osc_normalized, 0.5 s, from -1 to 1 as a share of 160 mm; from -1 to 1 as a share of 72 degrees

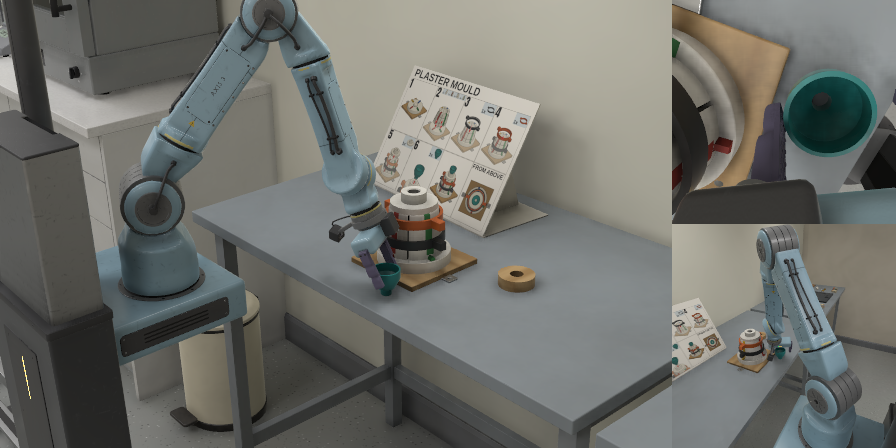R 393 -290 899, 20 -35 -91, -86 -51 0, 72. Base. Camera -694 -1514 1714, 56 72 -41, 78 -63 -4

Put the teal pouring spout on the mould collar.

[-0.002, -0.001, -0.001, 0.000, 0.000, 0.000, 0.13, 0.000, 0.000, 0.000]
